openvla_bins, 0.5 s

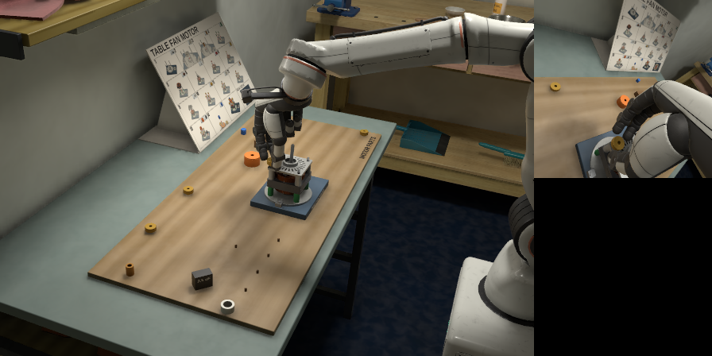R 13 -48 1343, 0 86 50, -31 -48 82, 28, tips 22 42 177, 34 90 178, 9 91 178, -14 57 89, -31 56 79. Base. Camera 766, 4 -86 -50

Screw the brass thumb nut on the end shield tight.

134 125 135 127 126 132 53 128 128 128 127 128 128 128 128 128 128 128 130 128 128 131 128 128 128
